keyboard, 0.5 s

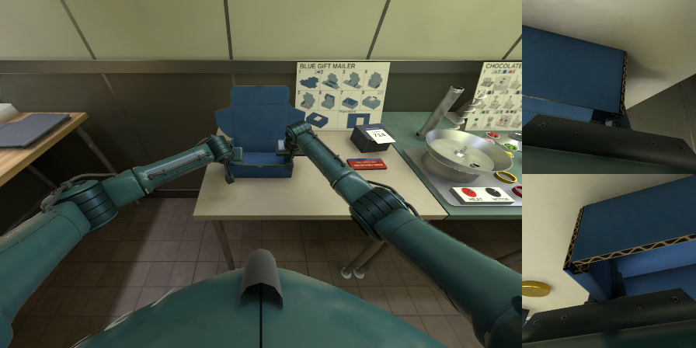R 110 496 576, -1 88 47, -100 0 0, 9. L -116 475 548, 0 74 67, -100 0 1, 10. Base. Head 0 46. Camera 516, 0 72 70, 100 0 0

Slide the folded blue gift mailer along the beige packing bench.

R> f1 z24 L> f1 z23
